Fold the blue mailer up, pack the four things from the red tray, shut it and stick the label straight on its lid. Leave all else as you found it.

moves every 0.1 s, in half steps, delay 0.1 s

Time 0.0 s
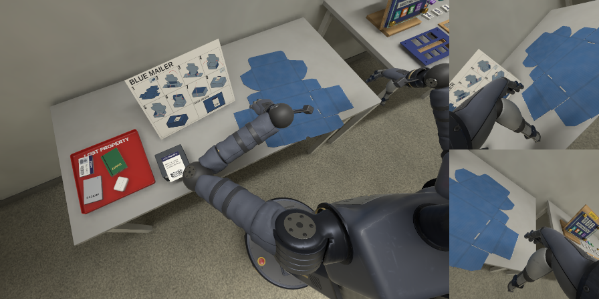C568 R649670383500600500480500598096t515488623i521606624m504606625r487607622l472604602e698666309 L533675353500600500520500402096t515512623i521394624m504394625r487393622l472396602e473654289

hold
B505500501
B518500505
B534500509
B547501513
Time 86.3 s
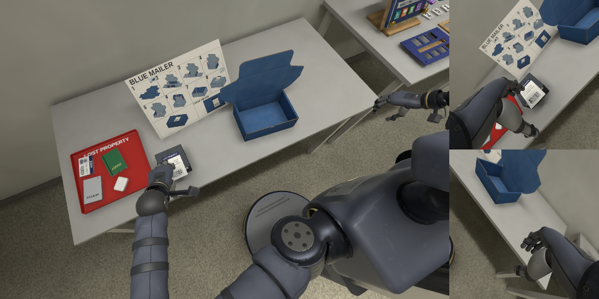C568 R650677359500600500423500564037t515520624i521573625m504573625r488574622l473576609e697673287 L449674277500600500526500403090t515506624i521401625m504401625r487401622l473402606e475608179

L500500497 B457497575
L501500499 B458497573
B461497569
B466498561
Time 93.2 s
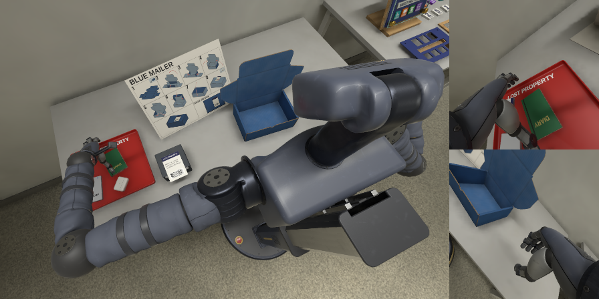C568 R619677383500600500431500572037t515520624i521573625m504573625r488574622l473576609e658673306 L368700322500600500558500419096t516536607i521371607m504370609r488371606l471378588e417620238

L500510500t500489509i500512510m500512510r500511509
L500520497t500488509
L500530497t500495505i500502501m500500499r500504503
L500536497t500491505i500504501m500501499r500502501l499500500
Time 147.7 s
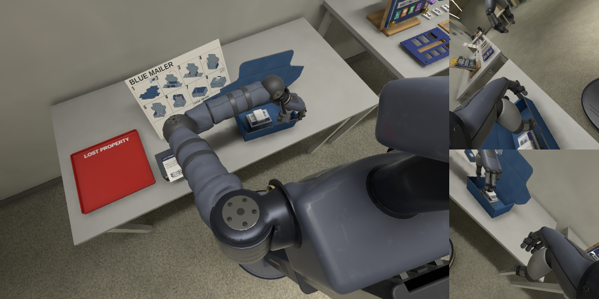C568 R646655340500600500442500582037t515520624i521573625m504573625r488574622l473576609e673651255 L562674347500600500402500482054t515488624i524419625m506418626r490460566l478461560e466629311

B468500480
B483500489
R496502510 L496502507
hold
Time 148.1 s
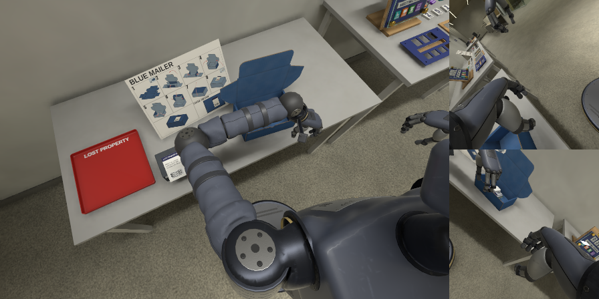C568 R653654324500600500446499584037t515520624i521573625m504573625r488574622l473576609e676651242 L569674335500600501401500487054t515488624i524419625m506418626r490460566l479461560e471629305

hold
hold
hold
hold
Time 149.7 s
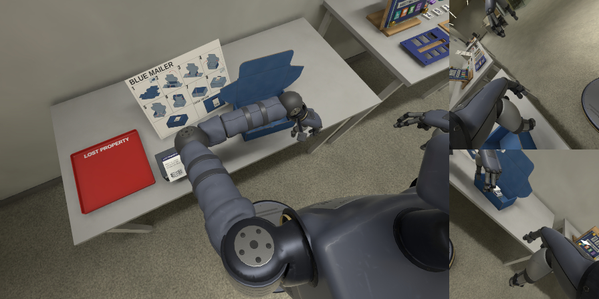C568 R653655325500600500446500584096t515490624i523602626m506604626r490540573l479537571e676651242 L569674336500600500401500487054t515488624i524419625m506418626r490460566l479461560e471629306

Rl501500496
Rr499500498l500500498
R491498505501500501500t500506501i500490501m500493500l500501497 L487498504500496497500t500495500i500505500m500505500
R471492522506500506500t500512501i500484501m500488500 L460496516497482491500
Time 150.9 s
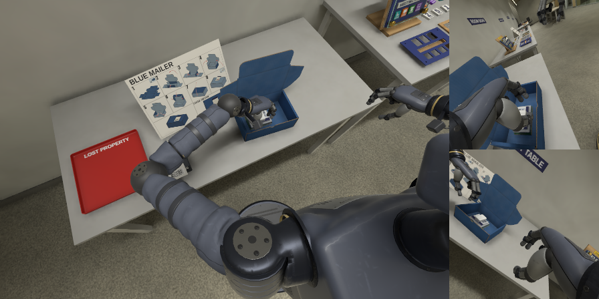C568 R620646351477595522450469581046t515516624i524576626m506578625r490540566l479539560e675656267 L527670353533594498433522429035t515477624i524427625m506427625r490460566l479461559e441629276

R408478569521502522500m500497500e455534571 L375486537489446474500
R408478569521500522500t500505499i500497499m500497499l500500499e442536569 L376476527489446474500
R408478569521500522500t500501500i500500499m500499500 L378466517489446474500
R406478570522500520500i500501500 L380456507491446473500
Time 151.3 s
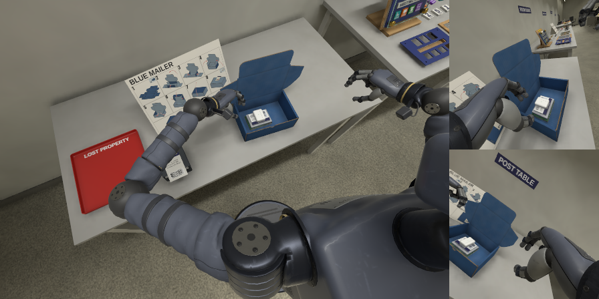C568 R600641366464586536456451575038t515520624i524573625m506574625r490540566l479539560e664663283 L501666361550586508471525408040t515480625i523426626m506426625r490460566l479461560e433625262

R406478570518502519500m500501501 L392460512491444473500
R407480567508502517500m500501500 L424474534488444473500
R407482567495502515500e402510577 L459492556488446473500
R404484570477502511500e395492595 L496510571492452477500
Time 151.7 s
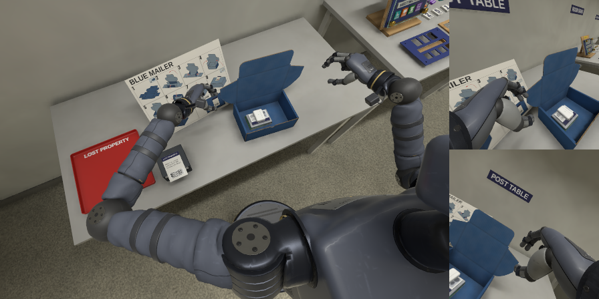C568 R580636380454578543464439571040t515519624i524575625m506574625r490540566l478539559e645667298 L481658366560576524515519403040t515480625i523426626m506426625r490460566l479461560e430622256

R397486568462502509500 L518518571493462481500
R394486565450502506500 L523516556495472486500
R398486561448500503500 L516512537496482493500
R410486550453500503500e422428583 L508506517499490499500
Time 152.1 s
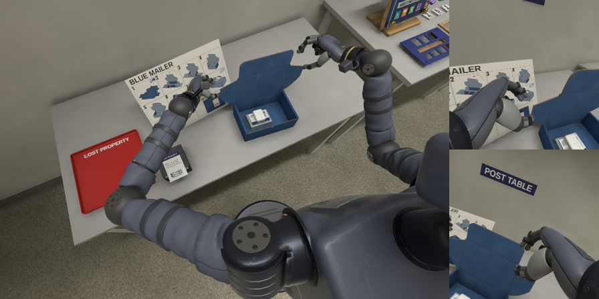C568 R556634396450585516467465588040t515519624i524575625m506575625r490540566l478539559e623657321 L484661380561570537542510410040t515480625i523426626m506426625r490460566l479461560e436630265

R428490538463500502500e456432564
R450494529473502501500e482442548
R468496519482502501500e495456532
R487498510
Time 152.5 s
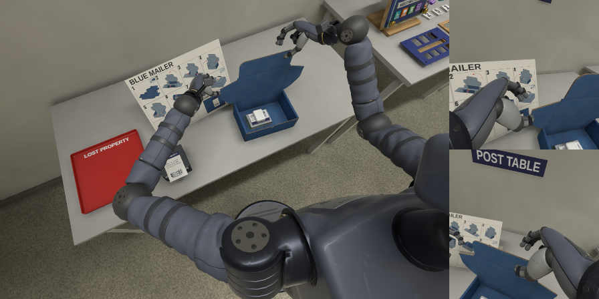C568 R545632401449586499468483593040t515519624i524575625m506575625r490540566l478539559e617645332 L484661381560570538544511411040t515480625i523426626m506426625r490460566l479461560e437631266

R497500503497500503500
hold
R500500500500500500500
R501504499t500505500i500495500m500495500
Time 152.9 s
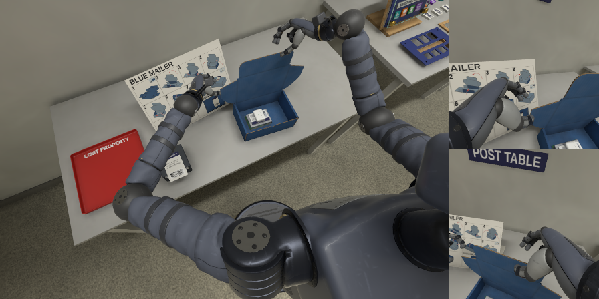C568 R544632402448585496468485594040t515519624i524575625m506575625r490540566l478539559e617644332 L484661381560570538544511411040t515480625i523426626m506426625r490460566l479461560e437631266

R503520497
R504536496501500501500t500505500i500495500m500495500
R503540497t500504500i500495500m500495500
R501536499t500504500i500495500m500495500
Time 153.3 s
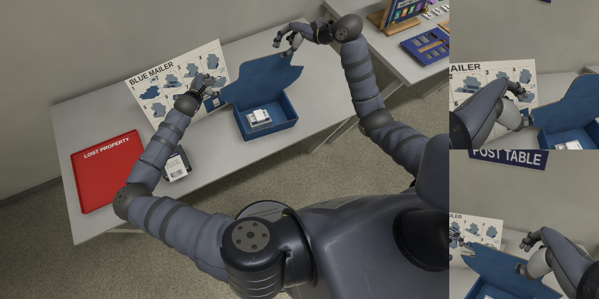C568 R544637401448585497468484594030t515524624i524569625m506569625r490540566l478539559e619648329 L484661381560570538544511411040t515480625i523426626m506426625r490460566l479461560e437631266

R500528497t500504500i500495500m500495500
R499520499t500504500i500495500m500495500
R500510500t500504500i500495500m500495500
Rt500504500i500495500m500495500
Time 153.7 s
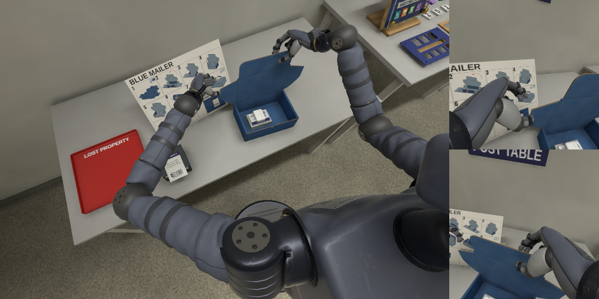C568 R544641401448585498468483593018t515529624i524563625m506562625r490540565l478539559e619650328 L484661381560570538544511411040t515480625i523426626m506426625r490460566l479461560e437631266

Rt500504500i500495500m500495500
Rt500505500i500495500m500495500
Rt500505500i500495500m500495500
Rt500505500i500494500m500495500
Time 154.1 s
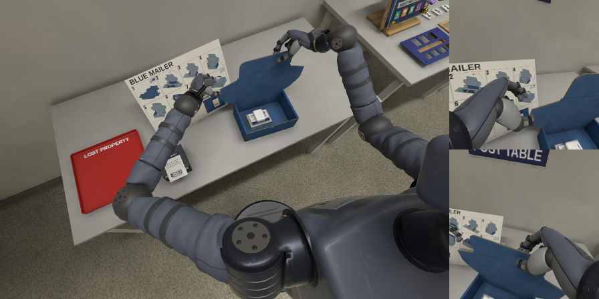C568 R544641401448586498468483593007t515534624i524556626m506556625r490540565l478539559e619649328 L484661381560570538544511411040t515480625i523426626m506426625r490460566l479461560e437631266

Rt500505500i500499500m500495500
R502510496504500502500t500505500m500499500
R506512486525500509500
R509514475541500516500t500508497i499492498m499494497
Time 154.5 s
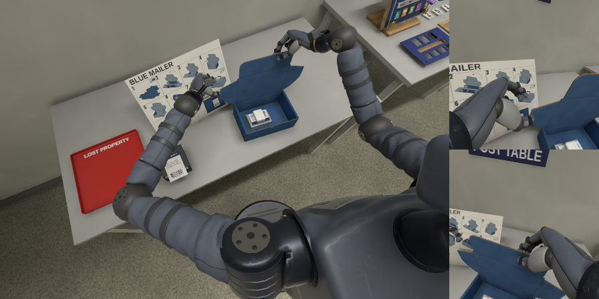C568 R544641401448585501469479593001t515539625i524556626m506554626r490540565l478539559e621653325 L484661381560570538544511411040t515480625i523426626m506426625r490460566l479461560e437631266

R511518468545500518500t502519491i497486495m499489494r500501498l501501498
R512524466543500517500t503530484i496482492m499485491
R512530466539500515500r500500497l501500497
R512538466538500514500m499488493r500500497l500500498
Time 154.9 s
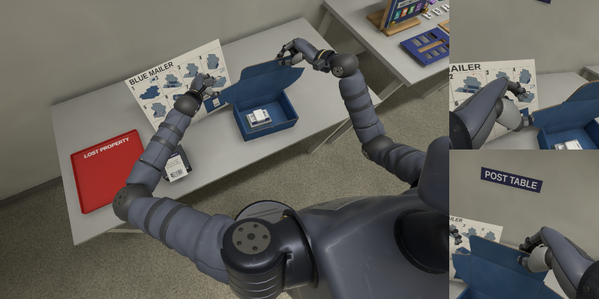C568 R546642395438574528473446580000t517539624i528552625m505550624r490542562l479540557e628665310 L484661381560570538544511411040t515480625i523426626m506426625r490460566l479461560e437631266

R511552465543498517500i491485493m501490494r500501497l500500498
R509566469548498518500i491486494m499488493l500501498
R505576476546498519500t501529486r500501498l501501498 L498502504499500499500
R502570484541500516500r500501498l500501498
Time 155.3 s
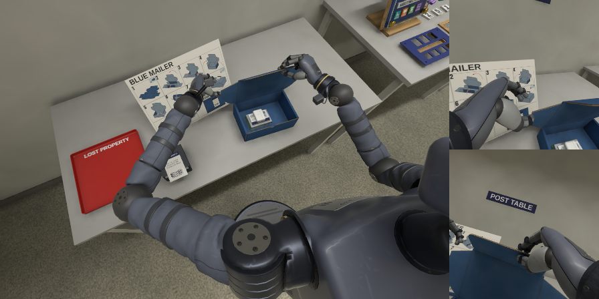C568 R549649388431553550480420557000t518540624i525552626m509552625r490542559l479540554e637672294 L485661380560570538543511411040t515480625i523426626m506426625r490460566l479461560e437631266

R502548493524500510500
R499524499m496484492r500500498l500501498
hold
hold
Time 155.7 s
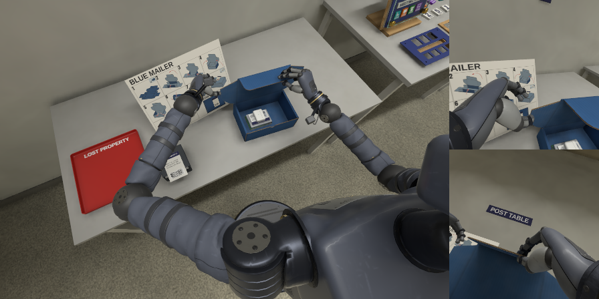C568 R549654386428539558486411543000t515539624i522551625m507553625r490543557l478542552e640672292 L484661381561570538544510411040t515480625i523426626m506426625r490460566l479461560e436631266

R498508504493498496500t503520492i499492497m499489495
R500504506489498494500t501505499i500498500m500497499
R499498501483500494500t500499500i500501500m501501500l500500501
R500488494480500494500t500498500i500503500m500502500
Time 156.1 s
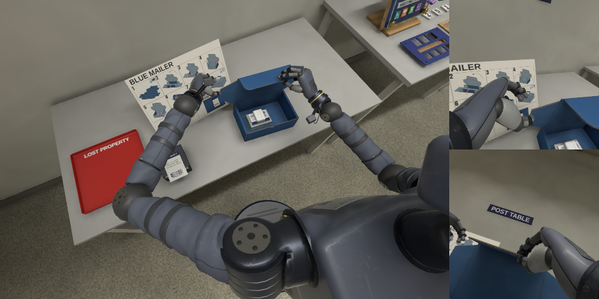C568 R549654387428543555484413546000t516538625i523552626m507554625r490543556l478542551e640672292 L484661381561570538544510411040t515480625i523426626m506426625r490460566l479461560e436631266

R503478483479500492500t500497500i500504500m500503500
R508468476478500491500t500495500i499507500m500505500r500500501l500499501
R512460469479500492500t500488500i501516499m500514499r500499504l501498503
R521456469482500495500t500485500i500521498m499519499r500499503l500499502
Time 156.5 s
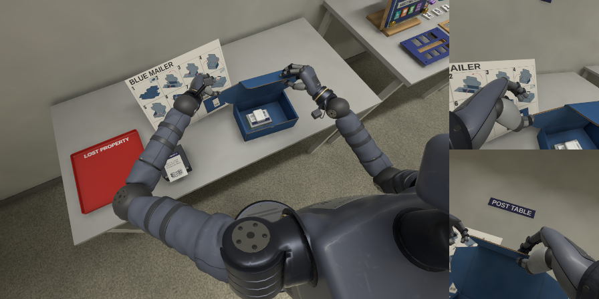C568 R550649382431554548480422559011t515533625i522559626m508559625r490543557l478541553e636674290 L484661381561570537544510411040t515480625i523426626m506426625r490460566l479461560e436631266

R553468491489500500500i501515499m499513500r500498506l501498503
R587482516494498506500i500506501r500500504l501498503
R607490534494498508500i501499501r500501503
R607494542491498508500r500500502l500500502
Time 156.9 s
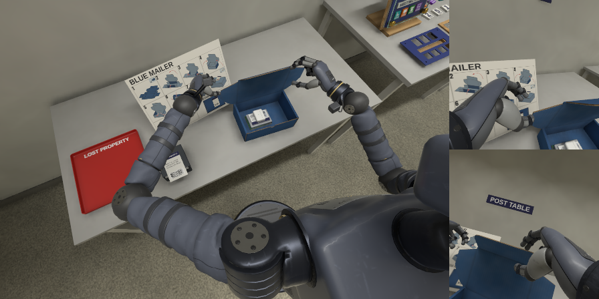C568 R563643382430557543480427565040t515520625i523576625m507575625r490541563l479538557e651668291 L484661381561570537544510411040t515480625i523426626m506426625r490460566l479461560e436631266

R593496557487498507500m500499500
R578500572479498504500l500500501
R562512588466498502500r500499501l501500501e538428563
R546526594455498502500e500450569
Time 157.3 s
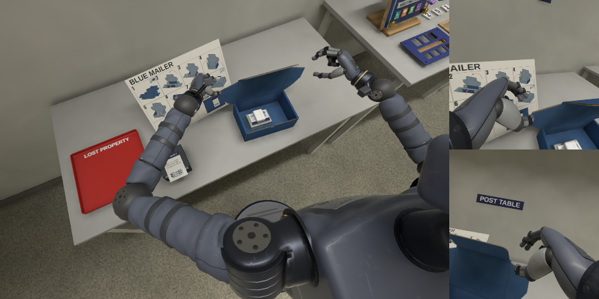C568 R582643395427559535482435574040t515519625i524574625m507574625r490541565l478538558e668651301 L484661381561570538544510411040t515480625i523426626m506426625r490460566l479461560e436631266

R519544581445498500500r500499501l500501501
R499558565442500497500
R485558548448500495500
R482550534459500495500
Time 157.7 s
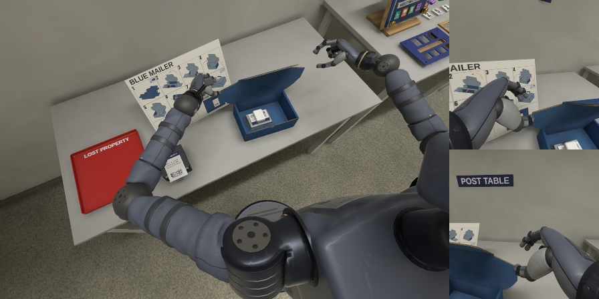C568 R586654410427568508481468593039t515519625i524574625m507574625r490540566l478539559e659646315 L484661381561570537544510411040t515480625i523426626m506426625r490460566l479461560e437631266

R487538524469500496500
R493528515479500498500
R496514507490500498500
hold
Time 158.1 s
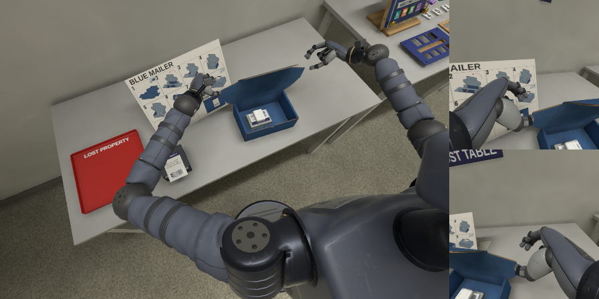C568 R583661414428570493480488597039t515519625i524574625m507574625r490540566l478539559e654644321 L484661381561570537544510411040t515480625i523426626m506426625r490460566l479461560e437631266

hold
hold
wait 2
R501500499
hold
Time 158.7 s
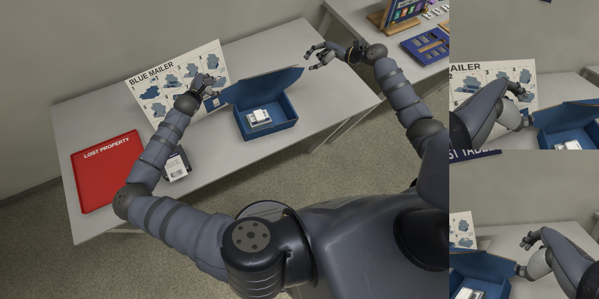C568 R583661414429570493480489597039t515519625i524574625m507574625r490540566l478539559e654644321 L484661381561570537544510411040t515480625i523426626m506426625r490460566l479461560e436631266

R501498499
hold
hold
R485520484506500503500t500505500i500496500m500496500 L523520495508500503500t500494500i500506500m500504500
R468538470513500505500i500495500 L544538491515500505500m500505500
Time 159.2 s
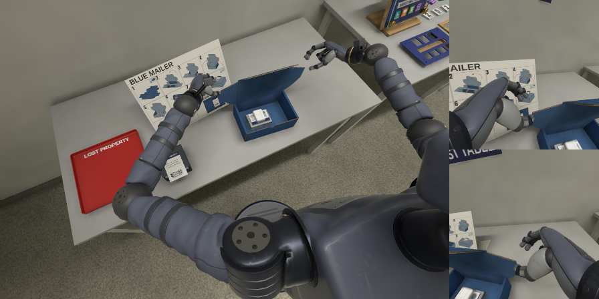C568 R583661414429570494480488597039t515520625i524574625m507574625r490540566l478539559e654645320 L484661381560570538544511411039t515480625i523426626m506426625r490460566l479461560e437632265

R465542472t500505500i500495500m500495500 L547542497511500503500t500494500i500507500m500505500
R472530485t500505500i500495500m500495500 L532530505t500495500i500507500m500505500
R479522495t500504500i500495500m500495500 L520522509t500495500i500507500m500505500
R484518498t500504500i500495500m500495500 L513518507t500495500i500507500m500505500
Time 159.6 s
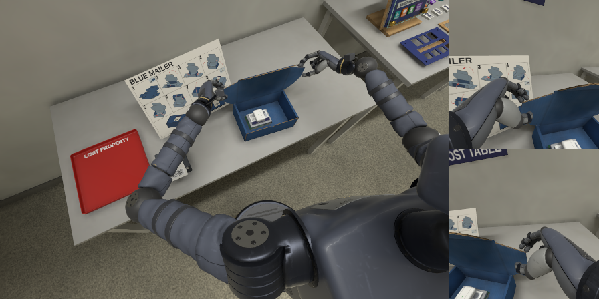C568 R576669409427569497480483596026t515526625i524567625m507567625r490540566l478539559e652650316 L493669381559569542543517412024t515472625i523435626m506433625r490460566l479461560e442641266

R492510497t500505500i500495500m500495500 L508508503t500495500i500507500m500505500
R496504496i500495500m500495500 L506504500t500495500i500507499m500505500
Rt499505500i500494500m500495500 Lt499495500i500507499m500505500
Rt499505500i500494500m500495500 Lt499495500i500507500m500505500
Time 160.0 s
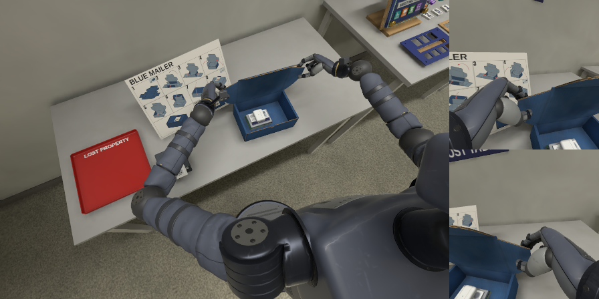C568 R575671409427569497480483596014t516532625i524561626m507561625r490540566l478539559e652651316 L495671382559569542543517412010t516466625i524444626m506439625r490460566l479461560e443642266

Rt500505500i500494500m500495500 Lt500495500i500500499m500505500
R500500500499504499500t500505500i500494500m500495500 L500500500499498501500t500494500i500499499m500505500
R499500496493518493500t500505500i500494500m500495500 L503500497490482501500t500499500m500505500
R497500494486534486500t500505500i499497500m500495500 L506498497480464502500t500497499i500502500m500501500e528528515
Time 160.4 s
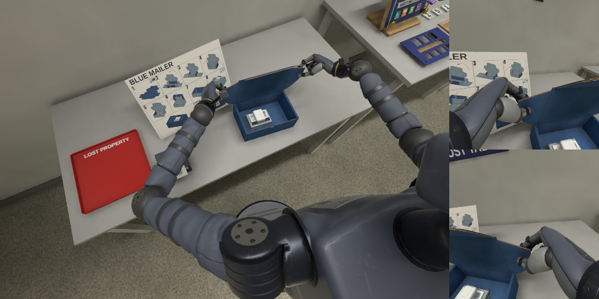C568 R575671409428569498483484597002t515538625i524554626m507555625r490540566l478539559e652651316 L494671382558570543545517412001t515461625i524445625m506445626r490460566l479461560e444644267

R496498493482546481500t500502499i499497499m499499499 L507498496474454502500t501485494i498508498m499506496r500500498l500500498
R496498493479552481500t502515494i497491496m499493496r500501499l500500499 L506496497472448502500t503472488i497513495m499512493r500500497
R497498494478552483500t504528487i497488494m498487492r500500497l501500497 L504496496472446499500t505467483i496515493m498517490r500500497l500500497
R499498493475550488500t506535482i497487493m498484491 L506496494473450495500m498518489r500500497
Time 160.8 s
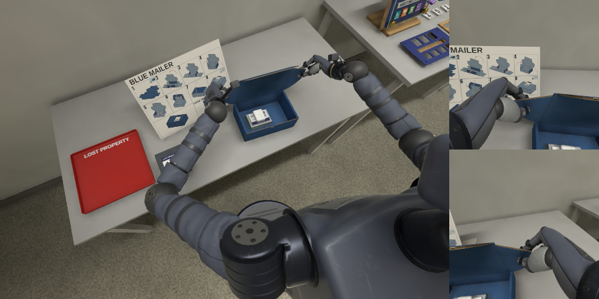C568 R575671408439578511514498599000t514538625i523549625m506554625r490540565l478539559e648653316 L495671381542578546572502430000t513459624i523449625m507444626r490460564l479461558e453649274

R500498492475548491500i497489494r500500497l501501497 L504498493475454491500t507468484m496519489r500500497l501499498
R502496490475546494500i496491495m499484490r500500497 L504498490473454489500r500500497l501499498e541500549
R502498487475544497500i496492495m496483489r500500497l500500498 L506500489476456487500t510468484m496520488r500500497l500499498
R500500486475542499500i497491495m496480488r500500497l500500498 L507502487481458485500
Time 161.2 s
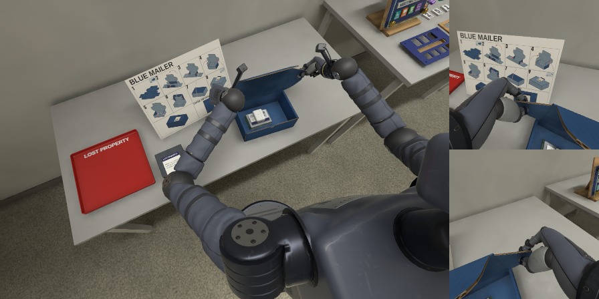C568 R575671406448584515547514587000t512540624i523547624m508556626r490540561l479540555e638654320 L496671379532584544590486459000t510459624i519450624m507443626r490460561l479460555e463650284

R502500484476540501500 L509502486482460484500t512468484r500499497l500500498
R500502483474538502500t512532484i498494497m499478487r500501497l500501498 L512502486481462483500i501511495m496521487l500499498
R498504474474544508500 L519504482484456477500
R494506462473554518500t514533484i499495498l500501498 L529506475489446471500t513468483i500508496m496523486r499499498l500499498
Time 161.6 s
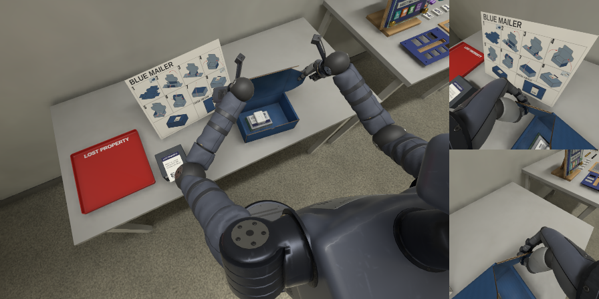C568 R575671402450586515569528566000t509540623i522545623m506557626r491541558l479541553e629654322 L498671377531585542595471490000t509459624i522453623m508443626r490459558l478459553e472652289

R488510453478552521500t514533483i499496498m499477486r499501499 L539512471498448472500t515467483i498503498e548526504
R481516451490540521500 L545516471506460478500i498502499m497521488r500499499
R476518454500526520500t515533483m499479488r499501499l500501499e489534466 L547518477510472485500
R470518460502516517500 L547520486512484489500t516467483i498505498r500499500
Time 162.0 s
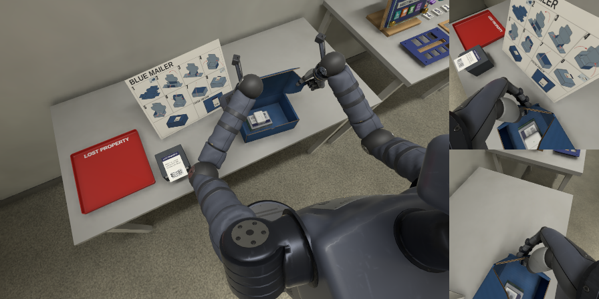C568 R572672393446580525582544537000t510539624i523546623m507559626r490541557l478541551e624661317 L506672371528580553587456520000t509459624i523452623m508441626r490458556l478458551e480658288

R470520468507508516500 L545522493513492493500i498507496m496523487
R470524471511502514500i497492496r500501500 L544524494518500496500
R474522478508496512500 L537524498516504496500i498511495m496524487
R479518490501494510500t514532484i496488495m499477488r500501500 Lt514468484i497513495
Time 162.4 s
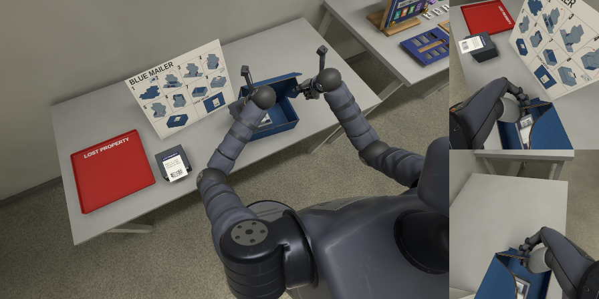C568 R569674387444573538582545535000t511540623i524551625m506559626r490542556l478542551e625666310 L512674369522573564586455522000t512459624i524447624m509441626r490457556l478458551e484662285

hold
hold
Ri495486494m498475486
Ri495485493m498477487
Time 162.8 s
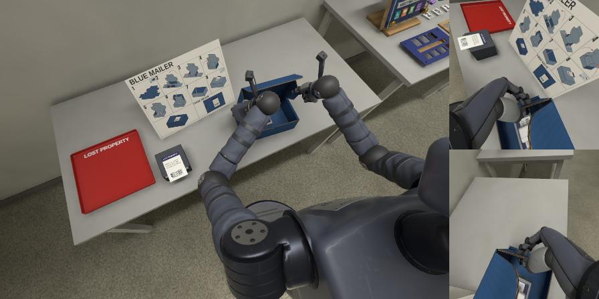C568 R568674387443572540582545536000t513540623i525552625m507559626r490543556l478542551e625666309 L513674368521573566587455522000t515459624i525447625m508440626r490457556l478458551e484662285

R484510498t512531485m498477488 L513510507502508490500t512469485
R489522491508492512500t511528487i494487495m498478489 L514522497514508495500t512472487i495513495m497523488
R493536476525490518500t510526488i492488495m497479489 L519538485531510501500t512474488i495512495m497522489
R498550466539490521500t509525489m498480490 L520552472544510508500t511475489i496512495m497521489e494550404
